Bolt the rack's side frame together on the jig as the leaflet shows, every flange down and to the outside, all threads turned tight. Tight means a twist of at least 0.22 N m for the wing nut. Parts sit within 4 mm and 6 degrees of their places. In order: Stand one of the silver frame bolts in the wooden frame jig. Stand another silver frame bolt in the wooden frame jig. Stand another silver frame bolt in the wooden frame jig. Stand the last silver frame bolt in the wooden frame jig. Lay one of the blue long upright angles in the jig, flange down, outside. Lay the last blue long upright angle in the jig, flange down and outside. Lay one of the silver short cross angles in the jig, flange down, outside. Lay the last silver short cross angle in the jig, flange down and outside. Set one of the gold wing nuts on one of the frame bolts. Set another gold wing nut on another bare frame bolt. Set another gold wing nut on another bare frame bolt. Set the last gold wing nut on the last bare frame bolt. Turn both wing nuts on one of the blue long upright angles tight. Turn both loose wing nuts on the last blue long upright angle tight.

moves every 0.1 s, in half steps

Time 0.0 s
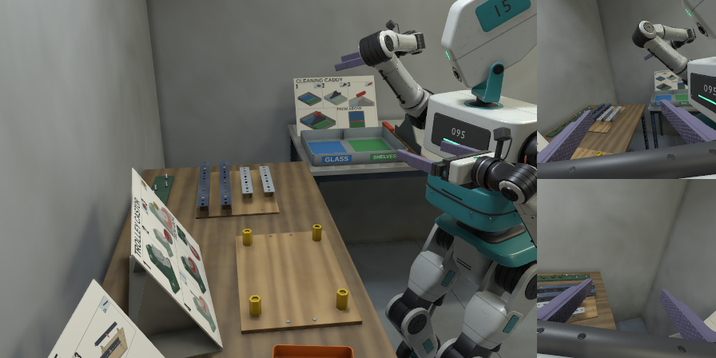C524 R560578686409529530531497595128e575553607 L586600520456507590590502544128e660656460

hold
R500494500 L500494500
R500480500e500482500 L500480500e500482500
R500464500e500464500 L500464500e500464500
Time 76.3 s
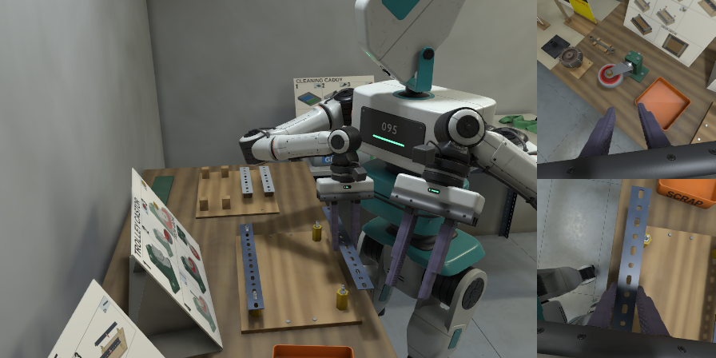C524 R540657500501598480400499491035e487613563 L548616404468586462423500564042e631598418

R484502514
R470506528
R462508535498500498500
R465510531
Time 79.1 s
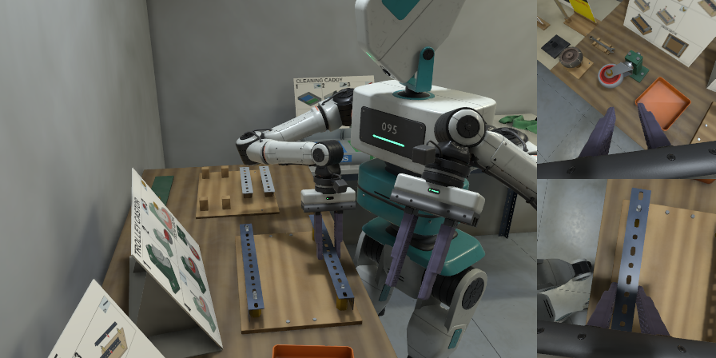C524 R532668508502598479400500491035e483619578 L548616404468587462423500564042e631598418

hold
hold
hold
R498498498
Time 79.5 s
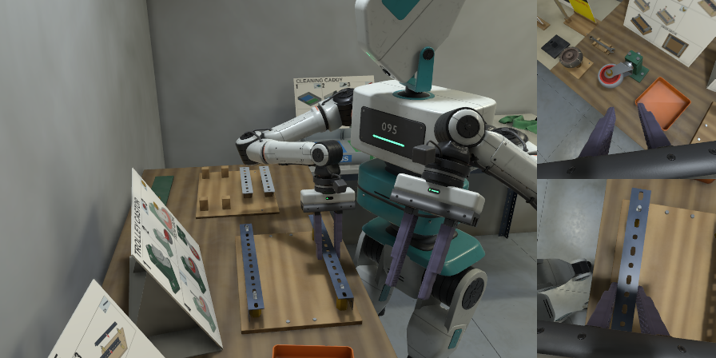C524 R532668508502598479400500491035e483619578 L548616404468586462423500564042e631598418

hold
R500496498
R502498500
hold
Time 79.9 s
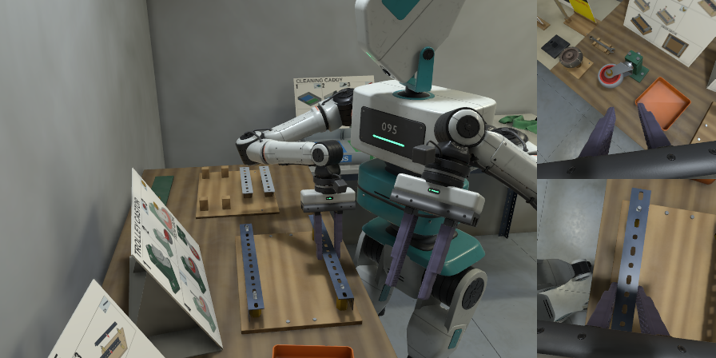C524 R532668507502598479400500491035e483619578 L548616404468587462423500564042e631598418

hold
hold
R500498500
R498498498
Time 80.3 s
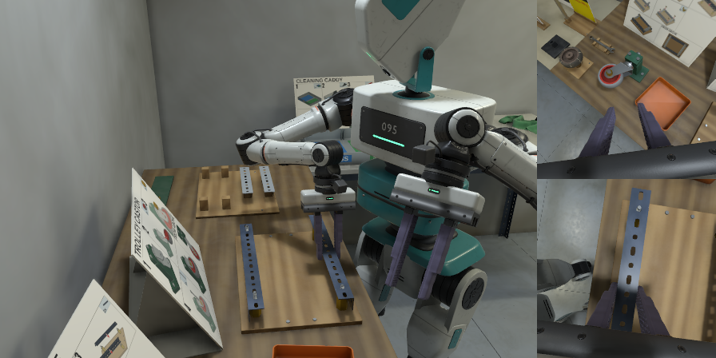C524 R532668508502598479400500491035e483619578 L548616404468587462423500564042e631598418

R500496498
R502496498
R504498501
hold
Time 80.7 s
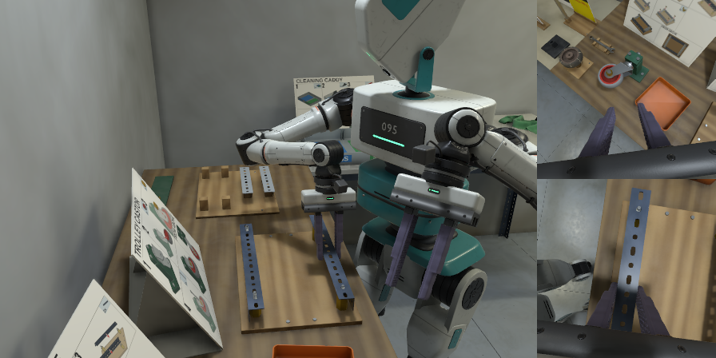C524 R532668507502598479400500491035e483619577 L548616404468587462423500564042e631598418

R501498504
hold
R499498504
R497498504
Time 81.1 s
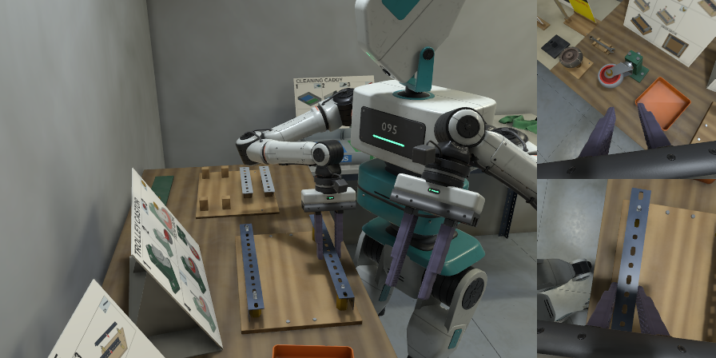C524 R532668508502598479400500491035e483619578 L548616404468587462423500564042e631598418

R498498502
R498498500
R498498498
R498498498
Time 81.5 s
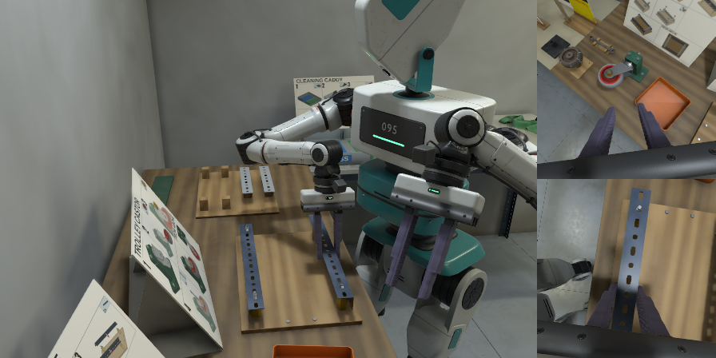C524 R532668508502598479400500491035e483619578 L548616404468587462423500564042e631598418

R498498498
R498498498
R499498496
R501498496
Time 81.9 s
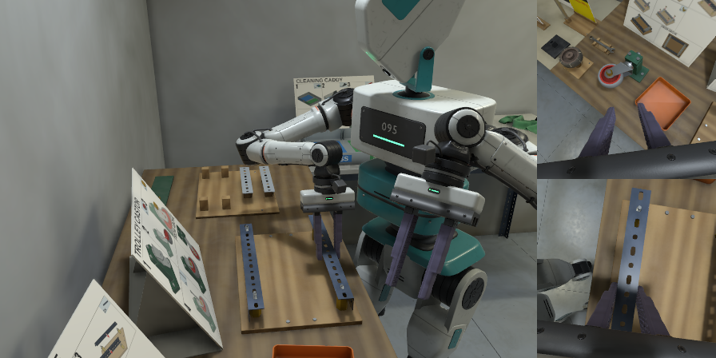C524 R532668507502598479400500491035e483619578 L548616404468586462423500564042e631598418

R500498500
R501498504
hold
hold
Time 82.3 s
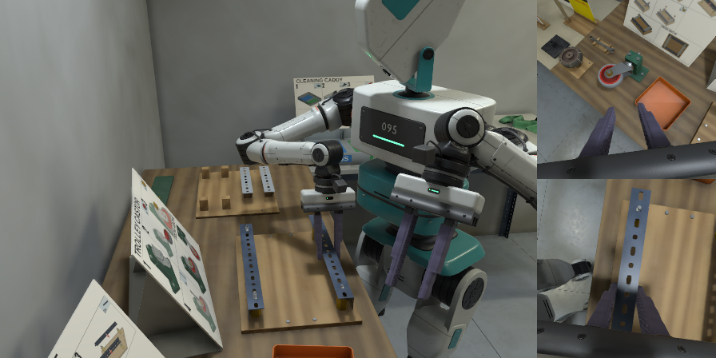C524 R532668508502598479400500491035e483619578 L548616404468586462423500564042e631598418

R500500500
hold
hold
R500496498
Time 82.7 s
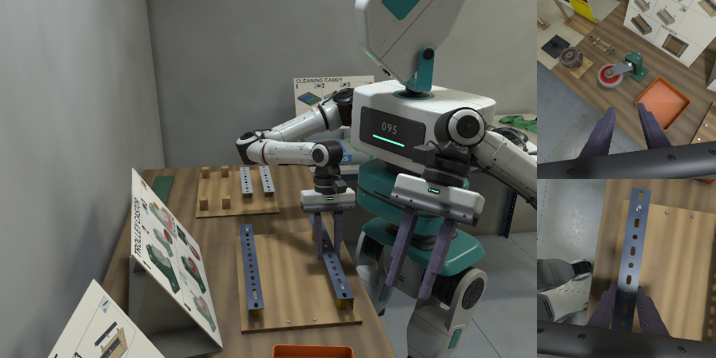C524 R532668508502598479400500491035e483619578 L548616404468587462423500564042e631598418

R499496496
R501496496
R502496498
R504498501
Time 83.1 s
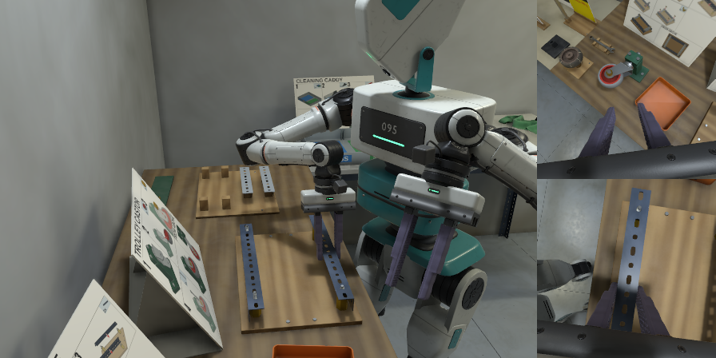C524 R532668507502598479400500491035e483619577 L548616404468587462423500564042e631598418

R504498503
R503498505
R501498506
R499498506
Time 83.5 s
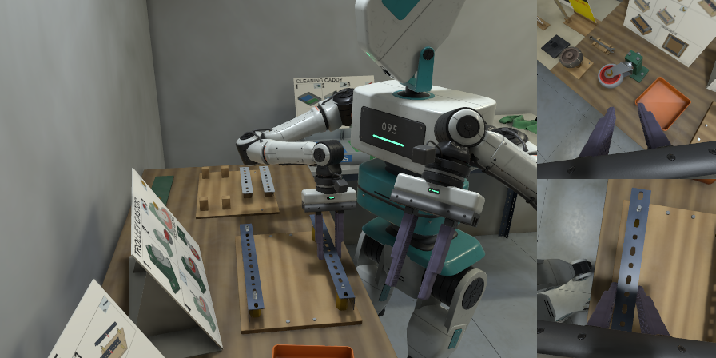C524 R532668508502598479400500491035e483619578 L548616404468587462423500564042e631598418

R497498504
R496498501
R496498501
R496498499
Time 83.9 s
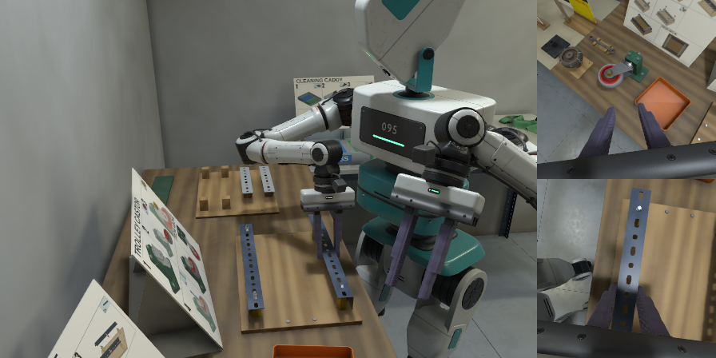C524 R532668508502598479400500490035e483619579 L548616404468587462423500564042e631598418

R496498497
R497498495
R497498493
R499498494
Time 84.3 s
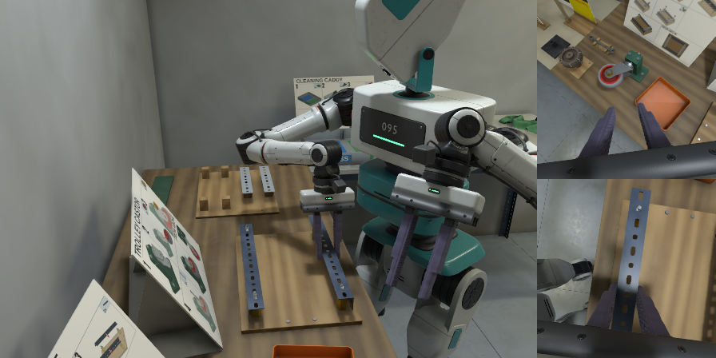C524 R532668507503598479400501490035e483619578 L548616404468586462423500564042e631598418

hold
R500498500
R502500502
hold
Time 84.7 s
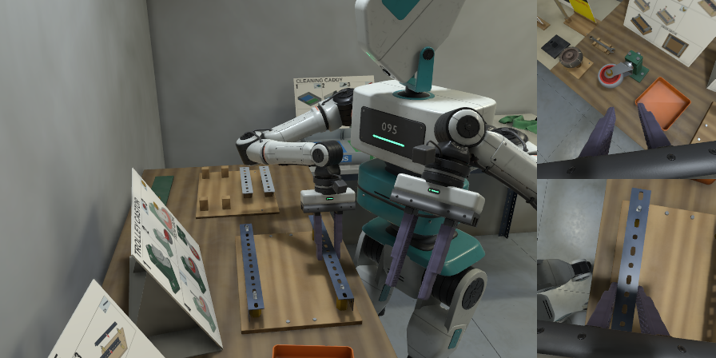C524 R532668507502598479400500491035e483619578 L548616404468587462423500564042e631598418

hold
R500498502
hold
hold
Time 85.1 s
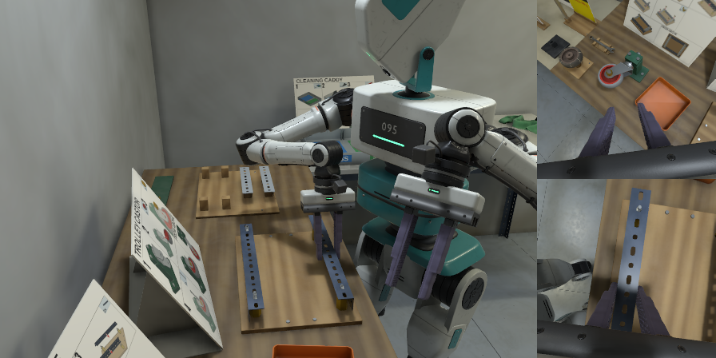C524 R532668508502598479400500491035e483619578 L548616404468587462423500564042e631598418

R502506500
R502512500
R502512502
R500508500
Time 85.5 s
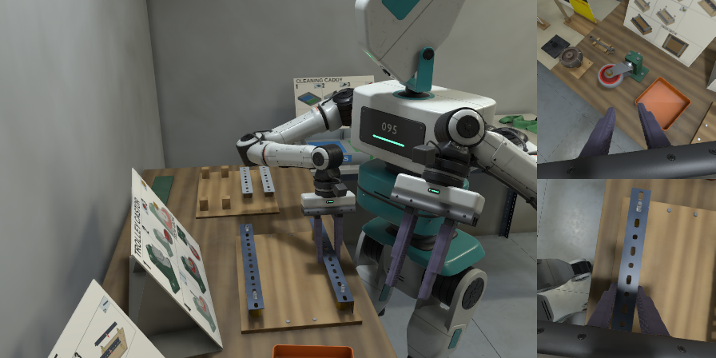C524 R532670508502598479400500491035e484620579 L548616404468587462423500564042e631598418

hold
hold
hold
R500502502502500500515
hold
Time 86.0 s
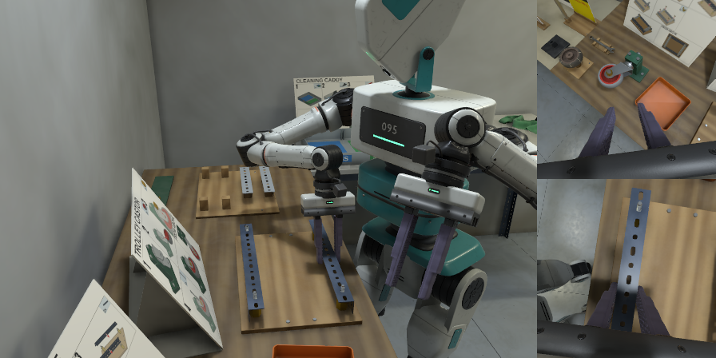C524 R532671508502597478400500491035e484620579 L548616404468586462423500564042e631598418

hold
hold
hold
hold
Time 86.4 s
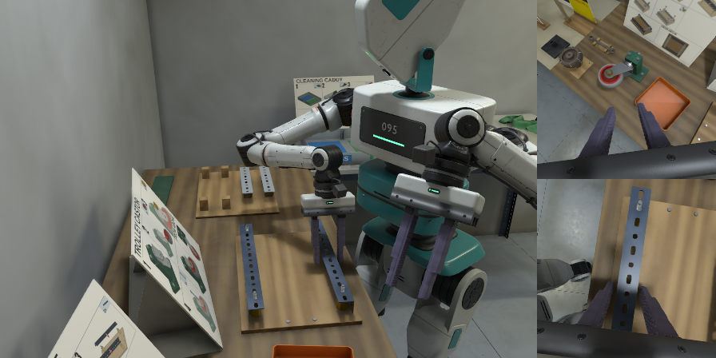C524 R532671508502598479400500491050e484620579 L548616404468586462423500564042e631598418

hold
hold
R500472500
R495444505500500500503
R470446524502500500500
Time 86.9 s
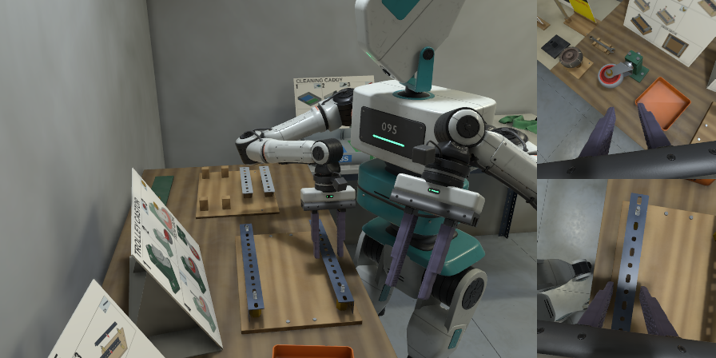C524 R532665508502598479400500491050e483617578 L548616404468587462423500564042e631598418

R444462548504500501500
R428478564504500501500
R423490569504500501500
R425496572506500499500
